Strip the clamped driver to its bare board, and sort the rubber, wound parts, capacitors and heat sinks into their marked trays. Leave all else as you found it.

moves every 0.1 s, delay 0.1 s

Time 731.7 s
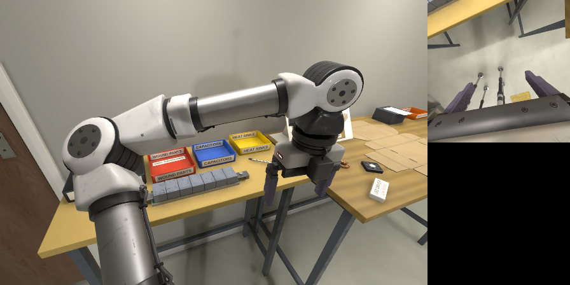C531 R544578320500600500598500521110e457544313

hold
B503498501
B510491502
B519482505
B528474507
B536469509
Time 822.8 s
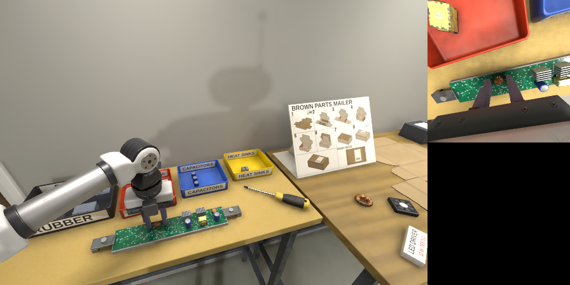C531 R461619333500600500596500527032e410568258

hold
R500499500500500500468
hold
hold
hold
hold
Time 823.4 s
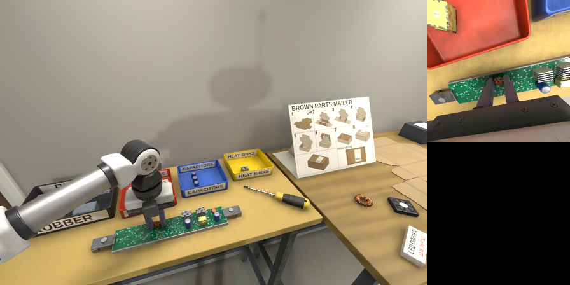C531 R461620333500600500596500527021e410568258

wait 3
R500494500
R500488500
R500477500
R500474502
R496475514500499500500
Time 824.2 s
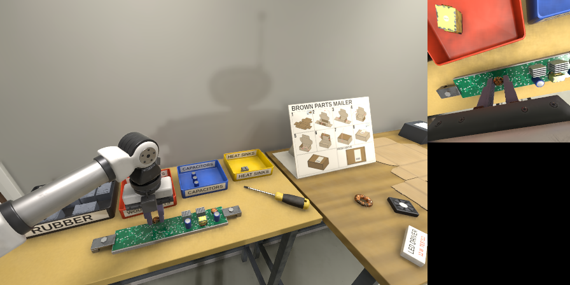C531 R461613333500600500596500527020e410566258

R492478526500498500500
R489484538500498500500
R487490545500498500500
R486497548500498500500
R486503547501497500500
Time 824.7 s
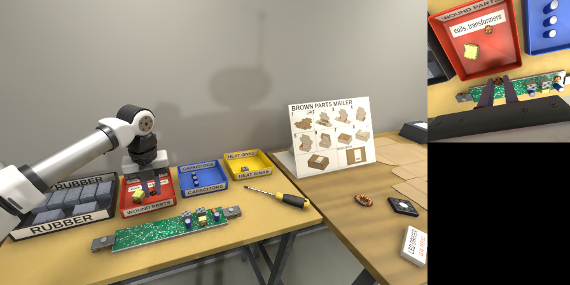C531 R456604350500600499595500530020e414561269

R488511541
R490519533501498501500
R494530520e503511513
R498537507e498514503
R500533500
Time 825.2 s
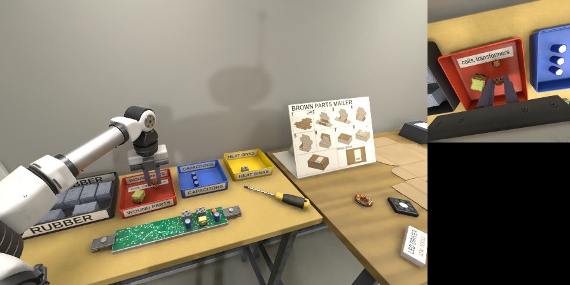C531 R451614367500600500594500533020e419565283

R500523499500500500510
R500511500500500500508
hold
R500500500
hold
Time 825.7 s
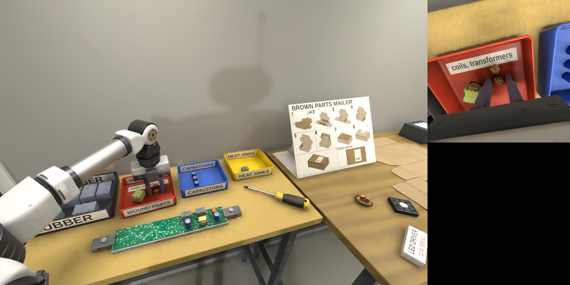C531 R451622367500600500594500533030e417569283

hold
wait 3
R500490500
R500480500
R500475500
R501477498
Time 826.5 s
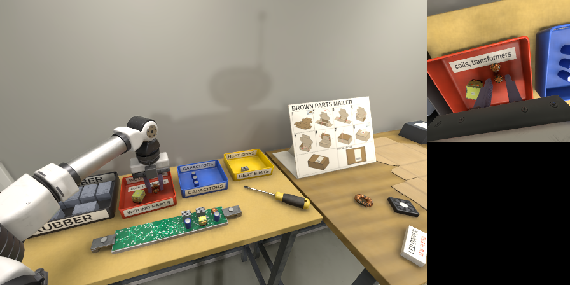C531 R451618367500600500594500533028e418567283

R509479491
R518483481500501500500
R526487471500502500500
R531490465499502500500
R536494461499502499500
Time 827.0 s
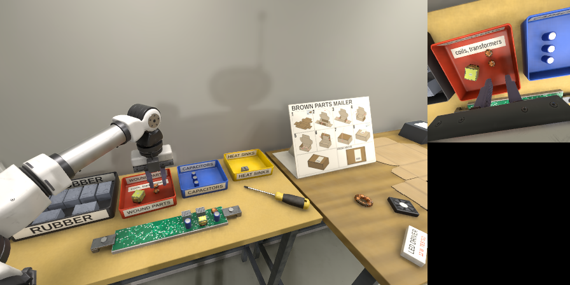C531 R458608360499600501595500532028e418562279

R538498459500502499500
R537502460500502500500
R535505463499502500500
R530508468499502499500
R523512475
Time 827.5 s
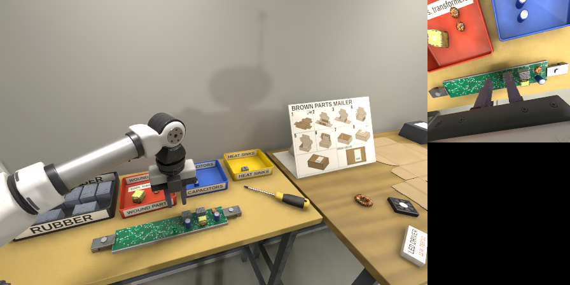C531 R477607339499600500596501528028e416559273

R513517486
R505520495
R501518500
R500514500
R500508500
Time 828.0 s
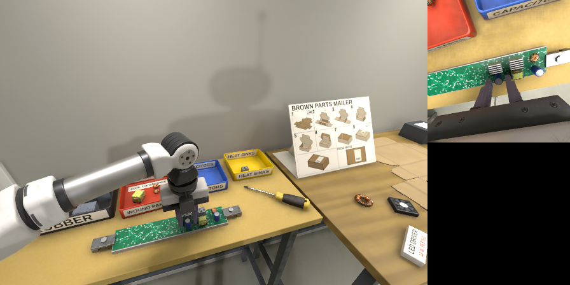C531 R483616332500600500596500527028e415562272

hold
hold
R500500500500500500472
hold
hold
hold
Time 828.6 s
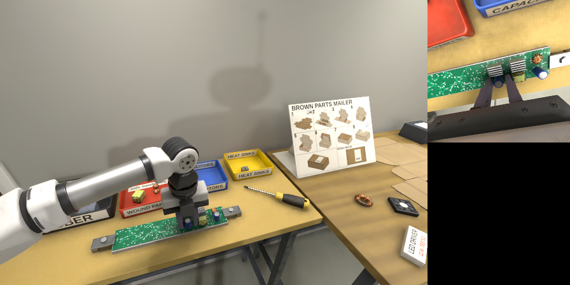C531 R483618332500600500596500527024e415563272

hold
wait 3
R500494500
R500487500
R500476500e503485497
R501471502e505483500
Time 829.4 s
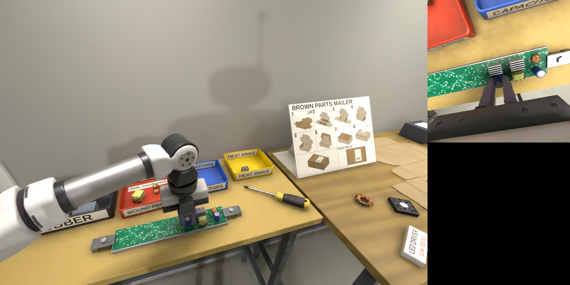C531 R483614332501600500596499527016e415562272

R504475513
R507478526
R511482537
R513487545
R515492551
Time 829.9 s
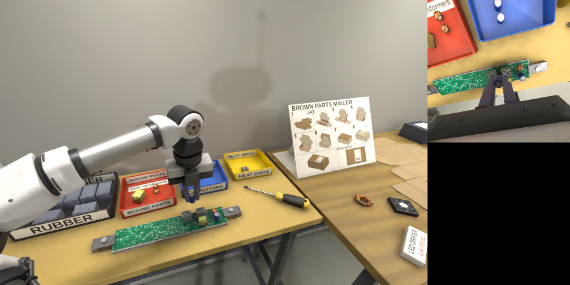C531 R487602344500600499596500527016e420555280

R515496554
R515502553
R514508549
R512515542
R509522533
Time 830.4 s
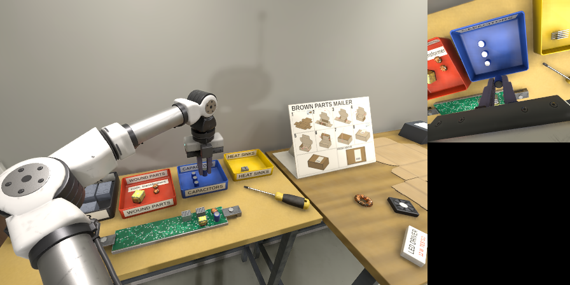C531 R494603371500600499596500527016e434556301

R505532519
R501538506
R500533500
R500522499500499500511
R500511500
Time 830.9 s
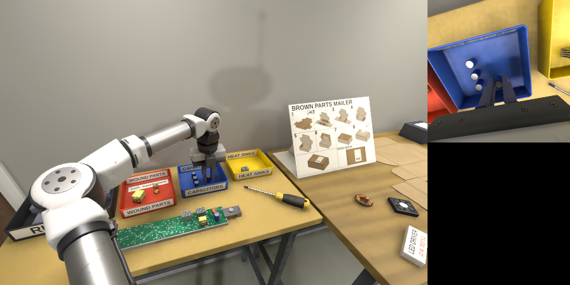C531 R496618378500600500596500527016e438564308

R500504500
hold
hold
hold
R500484500
R499469498500500500503
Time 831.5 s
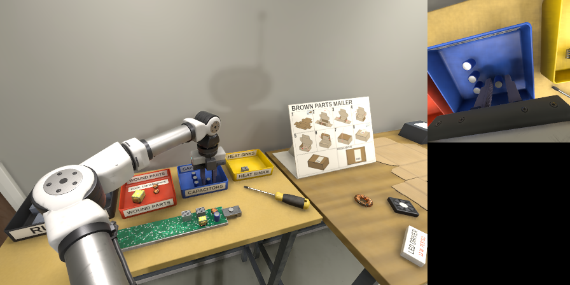C531 R496620378500600500596500528027e438565309

R496466489
R491474478
R487483468500501500500
R485489461e477489469
R483494457
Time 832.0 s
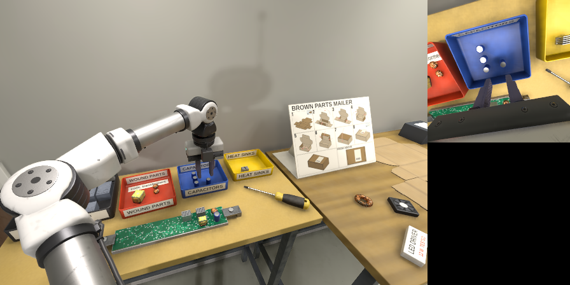C531 R493607369500600500596500528030e433558301

R483499454
R483504455
R484508458
R486512464
R489515472
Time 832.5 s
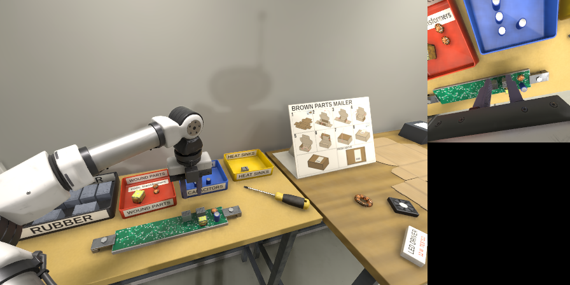C531 R484607346500600500596500527030e421557282

R494518484
R498520494
R500519500
R500515501
R500508500
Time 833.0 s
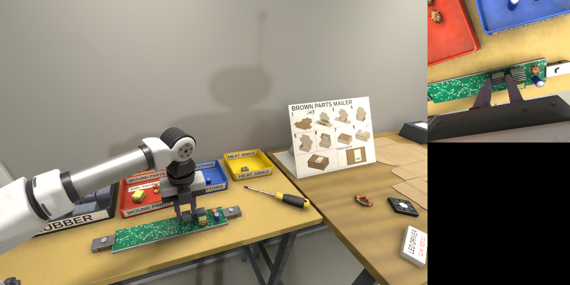C531 R481616339500600500596500527030e416562275

hold
hold
R500500500500500500483
hold
hold
hold
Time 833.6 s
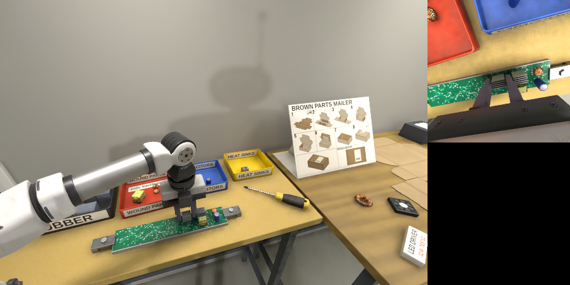C531 R481618339500600500596500527027e416563275

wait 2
R500494500
R500487500
R500475500
R502473502
R510472513
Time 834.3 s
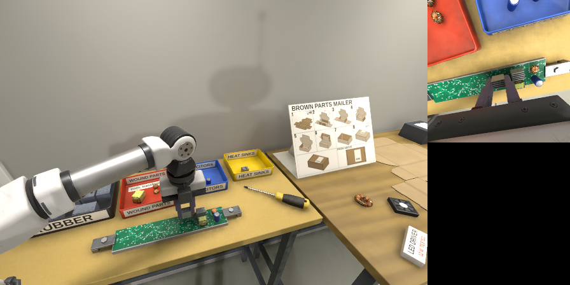C531 R481613339500600500596500527025e416560275

R520474526
R529481537500501500500
R534489542
R536494545
R536497546
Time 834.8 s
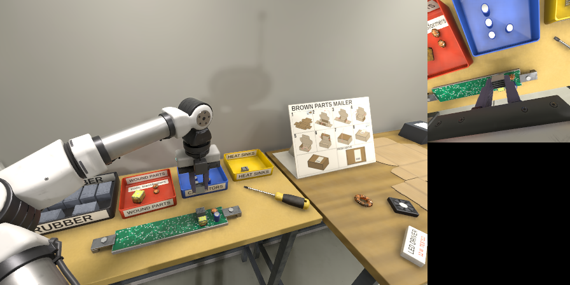C531 R492601353500600499596500527025e427554291

R536498546501501500500
R536498546
R536498546
R536499546
R536501546
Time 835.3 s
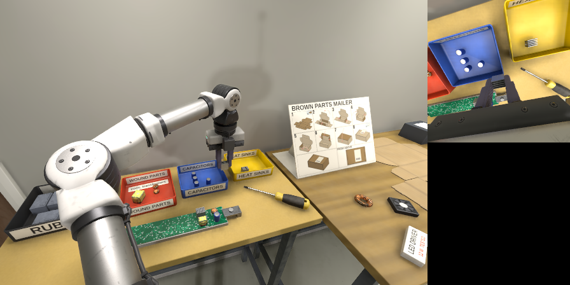C531 R512599377500600499597500526025e449554313

R535506545501501500500
R531517540
R525529533
R514538519
R505541507
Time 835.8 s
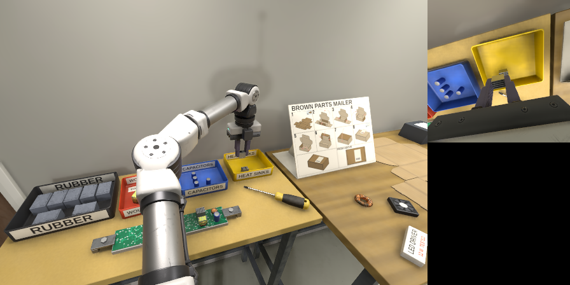C531 R529605399500600499597500525025e474560328

R499534501
R499523500500500500510
R499512500500500500509
hold
hold
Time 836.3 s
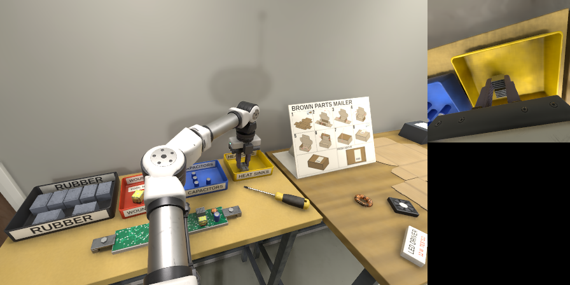C531 R530620400500600500597500525027e474567329

hold
hold
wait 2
R500484500
R499469498
R493467487
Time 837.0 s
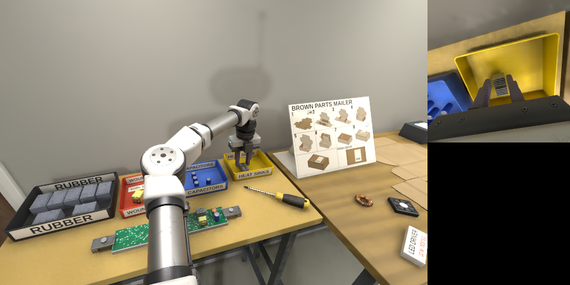C531 R530616400501600500597499525034e474566329

R486475475e474480486
R479482464
R475486456
R473491451500499500500
R472496449
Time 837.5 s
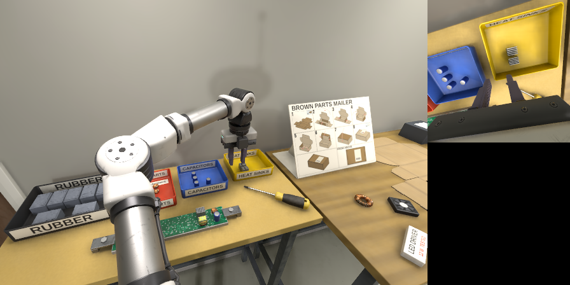C531 R520604384500600501597500525034e459556321

R471499449499499500500
R471501449
R471503449
R472504449
R472507450
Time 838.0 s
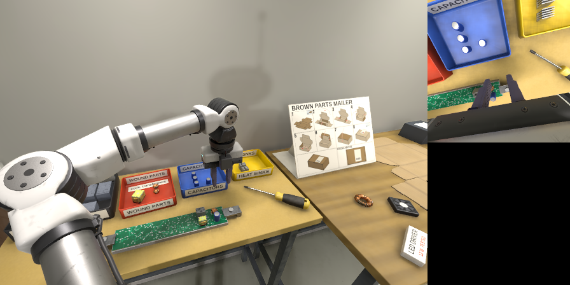C531 R505605357500600501596500526034e436553302

R473509452499499500500
R477512459
R482515468
R490519482
R497520493
